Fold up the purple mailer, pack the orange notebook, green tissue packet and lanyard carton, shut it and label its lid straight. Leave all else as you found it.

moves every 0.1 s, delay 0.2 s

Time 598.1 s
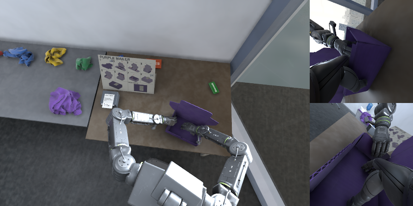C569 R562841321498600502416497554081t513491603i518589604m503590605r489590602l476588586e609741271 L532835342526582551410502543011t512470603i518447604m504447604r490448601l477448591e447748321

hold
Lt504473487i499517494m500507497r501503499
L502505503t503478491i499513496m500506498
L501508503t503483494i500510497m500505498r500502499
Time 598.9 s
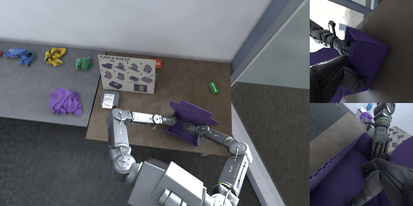C569 R562841321498600502416497554081t513491602i518589604m504590605r489590602l476588586e609741271 L532836342526581552410502543010t511470603i518448604m504448603r490449601l477448591e447749321

L499515500t503489496i500505499r500500501
hold
Rm500492501 Lt503490497i500503499
Lr500502499
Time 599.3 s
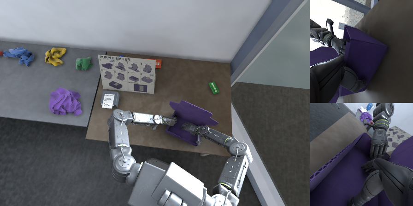C569 R562841321498600502416497554081t513492602i518589604m503591605r489590602l476588586e609741271 L532838342525582551409502542010t510471603i518449604m504448604r490448602l477448591e448751320

Lt504490497i500503499l500502500
hold
Rm501491502
hold
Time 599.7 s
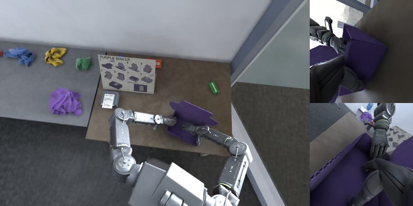C569 R562841321498600502416498554081t513492602i518589604m503591605r489590602l476588586e609741271 L532838342522583551408500540008t510470603i518450604m504449604r490449601l477449591e450749322

Rm501490502
hold
L500512500
Lt503489497i499503499m500501500
L501508501t505479491i499508497m500504499r500502500
Rm501489502 L501504502t506471485i499513495m500506498r500503499
L502501503t506471484
L503499503t506471484i500513494m500506498r500503499l500501500
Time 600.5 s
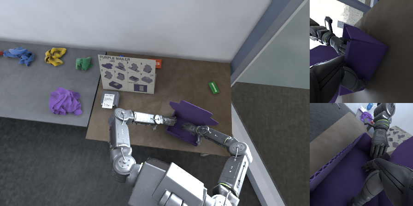C569 R562841321498600502416498554081t513492602i518589604m503591605r489590602l476588586e609741271 L532838342522583551408500540006t511469603i517452603m504450603r490450601l477449591e450749322

Rm501489503 L503499503t506471484i500514494
L503499503501503496500
Rm501489503
hold
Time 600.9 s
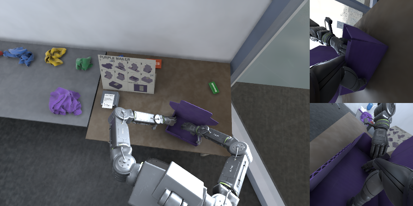C569 R562841321498600502416497554081t514491602i518589604m504590605r489590602l476588586e609741271 L532838343522583551409500541004t512468603i518452604m504451604r490450601l477450591e450748322

hold
hold
hold
hold
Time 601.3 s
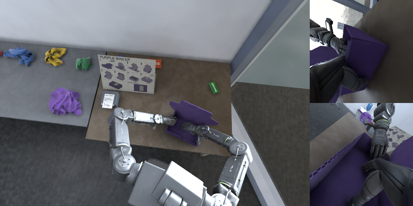C569 R562841321498600502416497554081t514491602i518589604m504590605r489590602l476588586e609741271 L532838343524583551409500542004t513468603i518452604m504451604r489450601l477450591e449749322

Rm500490502
hold
L502501501t502475487i498510495m500504498l501501500
L501505501t501480491i498508497m500502499r500501500
L501508500t500483493i499506498
L500511499t500485495i500504499m500501500
Rt502502500 L500513499t502487495l500501500
Lt503488496i500503499m500501500
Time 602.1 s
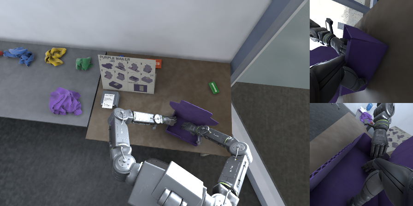C569 R562841321498600502416497554081t514491602i518589604m503590605r489590602l476588586e609741271 L532838343524583551409500542005t512469603i517452604m504451604r489450602l477450592e449749321

Lt503489496i500502499m500500499
Rt502502501 Lm500499500
Rm501488502 Lt503490497
hold
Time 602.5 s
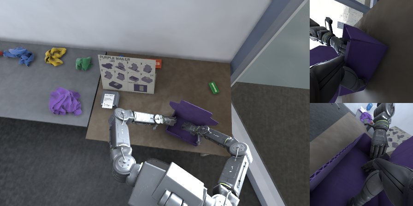C569 R562841321498600502416497554081t513492602i518589604m503590605r489590602l476588586e609741271 L532838343523583551409500541005t511470603i517452604m504451604r489450602l477451592e450749322

hold
L501511500i500502499
L500513499t503491497
L500515499i500502500
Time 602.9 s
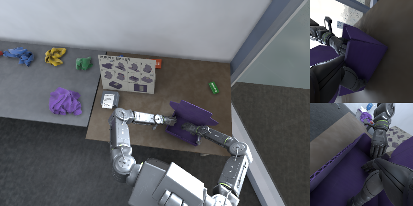C569 R562841321498600502416497554081t513492602i518589604m503590605r489590602l476588586e609741271 L532839343522583551409500541006t510470603i517452604m504450604r489450602l477451592e450749322

Rm501488501
hold
Rm502488501 L499515498
L499515498502504497500
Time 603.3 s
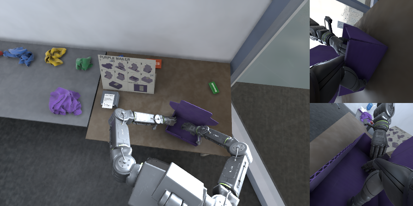C569 R562841321498600502416497554081t513492603i518589604m503590605r489590602l476588586e609741271 L532839343523583551408500540007t511470603i517452604m504450604r489451602l477451592e450750321

Rt503501500
Rm502491502
hold
Rt503501500m501494502
Rm501495502
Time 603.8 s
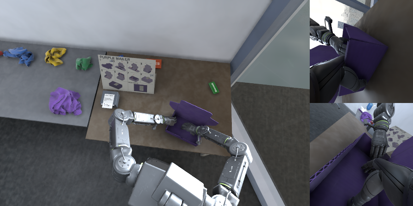C569 R562841321498600502416497554081t513492602i518589604m503586605r489590602l476588586e609741271 L532839343523583551409501540007t511470603i517452604m504450604r489451602l477451592e450750321

hold
Rm501496502
Rm501497502
hold
Rm501498502
Rm501499502
hold
Rm501500502
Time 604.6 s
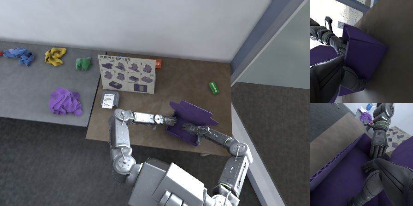C569 R562841321498600503416497554081t513493602i518589604m504586606r489590602l476588586e609741271 L532839343523583551409501541007t511470603i517452604m504450604r489451602l477451592e450750321

hold
Rm501501501
hold
Rm501502500
hold
Rm500503500
hold
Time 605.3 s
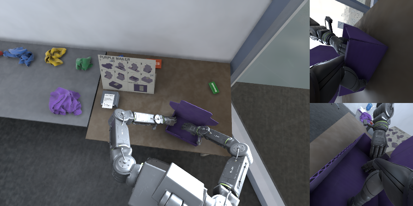C569 R562841321498600502416497554081t513493602i518589604m504587606r489590602l476588586e610741271 L532839343523583551409500541007t511470603i517452604m504450604r489451602l477451592e450750321

Rm500504501
hold
Rm501505501
hold
Rm500506500
hold
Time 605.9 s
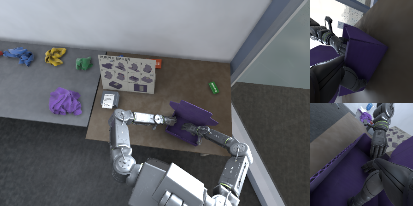C569 R562841321498600502416497554081t513493602i518589604m504587606r489590602l476588586e609741271 L532839343523583551409500541007t511470603i517452604m504450604r489451602l477451592e450750321

hold
Rm500507499
hold
Rm500507499
hold
Rm500503500
hold
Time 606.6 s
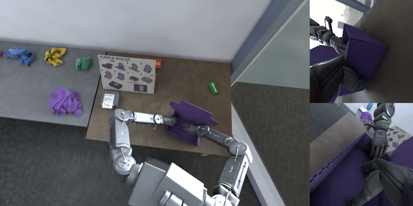C569 R562841321498600502416498554081t513493602i518589604m503591605r489590602l476588586e609741271 L532839343523583551409501541007t511470603i517452604m504450604r489451602l477451592e450750321

Rm500500501
hold
Rm501498501
hold
Rm500497501
Rm500496501
hold
Rm500495501
hold
Rm500494501
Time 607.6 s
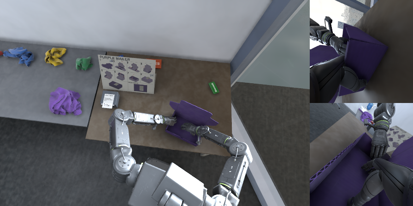C569 R562841321499600502416498554081t513492602i518589604m503593605r489590602l476588586e609741272 L532839343523583551409501541007t511470603i517452604m504450604r489451602l477451592e450750321

Rm500494502
Rm500493502
hold
Rm501492502
hold
Rm501491502
Rm500490502
hold
Rm500489502
hold
hold
Rm500488502
hold
Rm501487502
Rm501487503
Rm501486503
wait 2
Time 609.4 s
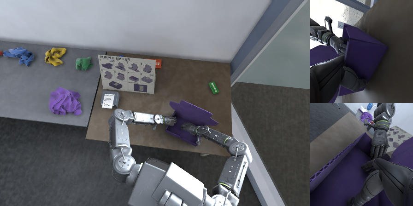C569 R562841321498600502416498553081t513491602i518589604m503591605r489590602l476588586e609741271 L532839343523583551409501541007t511470603i517452604m504450604r489451602l477451592e450750321

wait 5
Rm500490501
hold
hold
Rm501490502
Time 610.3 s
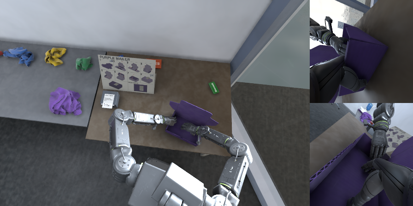C569 R562841321498600502416497554081t513492602i518589604m503589605r489590602l476588586e609741271 L532839343523583551409501541007t511470603i517452604m504450604r489451602l477451592e450750321

Rm501491502
hold
hold
hold
hold
hold
Rm501491502
hold
hold
Rm501492502
hold
hold
hold
hold
hold
hold
hold
hold
Rm501493502
hold
hold
hold
hold
hold
hold
hold
R500508500
hold
hold
hold
Rm501494502
hold
hold
hold
Rm501494502
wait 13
Rm500495501
hold
hold
hold
hold
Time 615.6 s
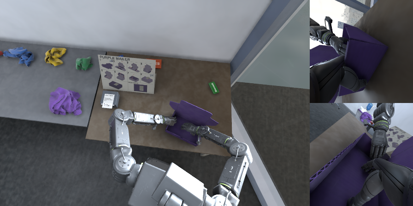C569 R562841321498600502416497554081t514492602i518589604m503589605r489590602l476588586e609741271 L532839343523583551409501541007t511470603i517452604m504450604r489451602l477451592e450750321

hold
hold
hold
hold
hold
hold
hold
hold
Rm501495502
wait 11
Rm500496501
hold
hold
hold
hold
hold
hold
hold
hold
Rm501496502
hold
hold
hold
hold
hold
hold
hold
hold
L500502503500500500500
hold
Lt503490497m500501500
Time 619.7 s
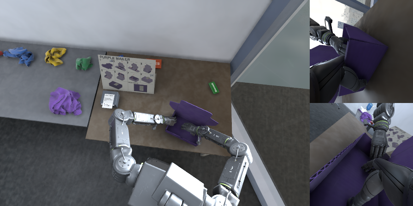C569 R562841321498600502416497554081t514492602i518589604m503590605r489590602l476588586e609741271 L532839343523583551409501541007t511470603i517452604m504450604r489451602l477451592e450750321

Rm500496501 Li500503499r500501500
hold
L499501501500500500500l499501500
Rm499497501
